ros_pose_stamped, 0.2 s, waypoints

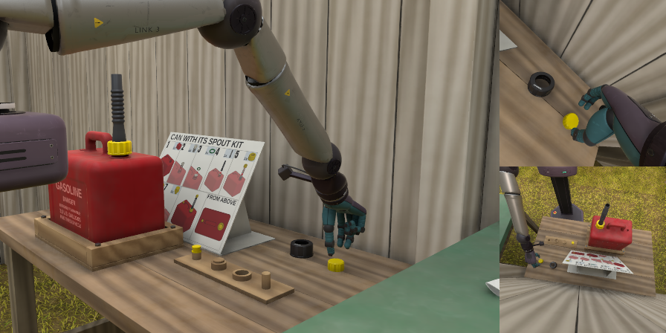R 744 -159 54, 0 0 -100, 100 -1 0, 47, tips 15 16 124, 24 77 125, 6 78 125, -10 40 66, -21 39 59. Base. Camera -177 -590 390, 80 58 -16, 59 -81 0
pose: {position: {x: 0.7442, y: -0.1586, z: 0.0537}, orientation: {x: 0.710, y: 0.705, z: -0.001, w: 0.000}}
gripper: {position: 0.0470}
thumb: {thumb_x: 0.0152, thumb_y: 0.0158, thumb_z: 0.1242}
index: {index_x: 0.0236, index_y: 0.0775, index_z: 0.1254}
middle: {middle_x: 0.0060, middle_y: 0.0780, middle_z: 0.1250}
ring: {ring_x: -0.0097, ring_y: 0.0398, ring_z: 0.0658}
little: {little_x: -0.0211, little_y: 0.0389, little_z: 0.0593}
base: {forward: 0.0000, left: 0.0000, turn_left: 0.000}

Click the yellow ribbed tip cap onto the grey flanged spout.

pose: {position: {x: 0.7431, y: -0.1577, z: 0.0357}, orientation: {x: 0.709, y: 0.705, z: -0.001, w: 0.000}}
gripper: {position: 0.0471}
thumb: {thumb_x: 0.0153, thumb_y: 0.0156, thumb_z: 0.1242}
index: {index_x: 0.0236, index_y: 0.0777, index_z: 0.1254}
middle: {middle_x: 0.0060, middle_y: 0.0781, middle_z: 0.1251}
ring: {ring_x: -0.0098, ring_y: 0.0399, ring_z: 0.0656}
little: {little_x: -0.0209, little_y: 0.0389, little_z: 0.0593}
base: {forward: 0.0000, left: 0.0001, turn_left: 0.000}
